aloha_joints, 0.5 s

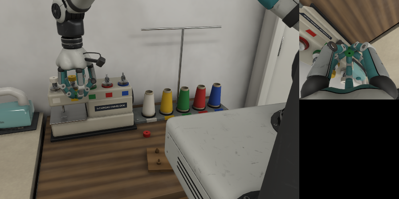R joints -34 46 79 0 55 -52, 587 360 200, 0 0 -100, 7 100 0, 21, tips 0 -19 146, 18 -6 146, 11 16 146, -11 15 146, -17 -6 146. Torso joints 748. Base. Camera -156 340 524, 86 -26 -44, -28 -96 2
[-0.597, 0.803, 1.379, 0.004, 0.954, -0.903, 0.13, 0.000, -0.019, 0.146, 0.018, -0.006, 0.146, 0.011, 0.016, 0.146, -0.011, 0.015, 0.146, -0.017, -0.006, 0.146, 0.748, 0.000, 0.000, 0.000]

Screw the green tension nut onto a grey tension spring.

[-0.494, 0.816, 1.210, 0.002, 1.115, -1.767, 0.04, 0.000, -0.011, 0.142, 0.006, -0.002, 0.140, 0.004, 0.005, 0.140, -0.004, 0.005, 0.140, -0.007, -0.002, 0.140, 0.748, 0.000, 0.000, 0.000]
